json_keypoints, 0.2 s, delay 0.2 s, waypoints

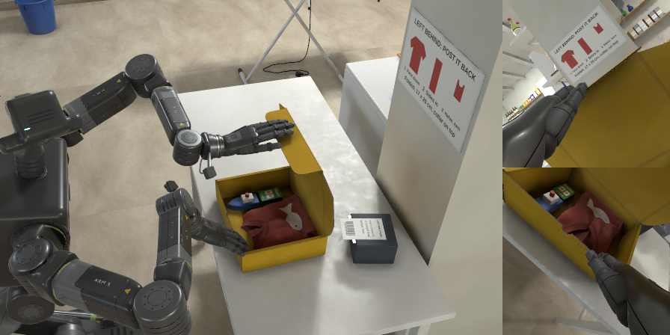R 433 -122 63, -18 -2 -98, 98 12 -18, 29, tips 55 104 74, 27 143 97, 4 153 101, -18 145 97, -40 123 85. L 635 10 237, 68 3 -73, -73 -3 -68, 30, tips 56 -104 75, 27 -143 97, 4 -154 102, -17 -144 98, -39 -119 90. Base. Camera 311 -1066 1187, 19 73 -66, 97 -25 0
{"right": {"points": [454.4, -120.4, 180.9, 408.5, -125.3, 67.4, 456.7, -119.5, 58.4], "thumb": [55.5, 104.0, 74.4], "index": [26.8, 143.3, 96.6], "middle": [4.5, 153.5, 101.4], "ring": [-17.8, 145.1, 97.5], "little": [-39.5, 123.2, 84.7]}, "left": {"points": [553.4, 6.1, 324.8, 616.7, 9.2, 219.9, 653.1, 10.9, 253.7], "thumb": [55.6, -103.7, 74.8], "index": [27.1, -143.4, 96.7], "middle": [4.4, -153.5, 102.0], "ring": [-17.2, -144.4, 97.8], "little": [-39.0, -119.3, 89.7]}, "base": [0.0, 0.0, 0.000]}

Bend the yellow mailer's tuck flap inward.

{"right": {"points": [454.6, -121.1, 180.5, 408.3, -125.5, 67.2, 455.5, -119.7, 58.1], "thumb": [55.5, 104.3, 74.6], "index": [26.8, 140.6, 99.7], "middle": [4.6, 153.1, 101.8], "ring": [-17.9, 145.1, 97.5], "little": [-39.5, 123.3, 84.6]}, "left": {"points": [572.3, 6.7, 316.9, 631.4, 8.1, 209.6, 668.8, 10.3, 241.5], "thumb": [55.9, -104.0, 74.9], "index": [27.3, -143.6, 96.8], "middle": [4.4, -152.8, 101.6], "ring": [-17.3, -144.4, 97.9], "little": [-39.2, -120.3, 86.7]}, "base": [0.2, 0.0, 0.000]}
